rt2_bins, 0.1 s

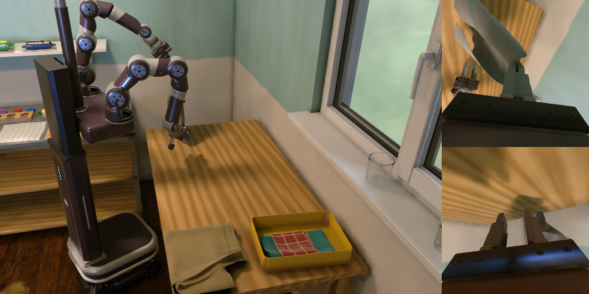R 395 -201 106, 59 39 -70, -61 79 -8, 33. L 462 -9 439, 53 -28 -80, 77 -24 59, 3. Base. Camera -583 -1749 1074, 54 69 -49, 79 -61 1

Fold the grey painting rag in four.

0 123 132 135 136 122 129 165 128 124 132 132 124 120 243 128 128 128
